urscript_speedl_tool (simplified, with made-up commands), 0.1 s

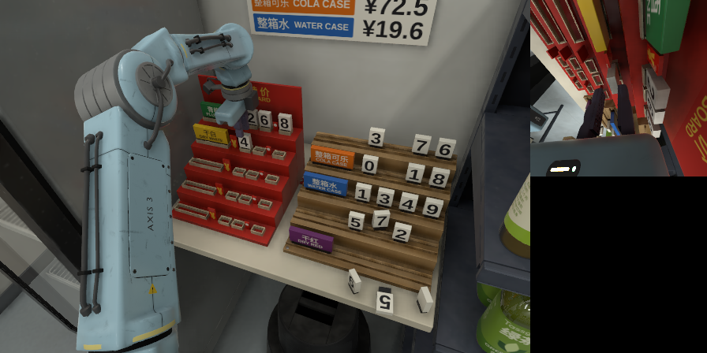R -103 487 698, 2 100 0, 40 -1 91, 20. Base. Camera 678, -7 69 72, 99 11 0

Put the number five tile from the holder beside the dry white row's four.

speedl(in_tool([-0.071, -0.020, -0.084, 0.00, 0.00, 0.00]), a=5)
rq_move(184)
set_base([0.000, 0.000, 0.00])
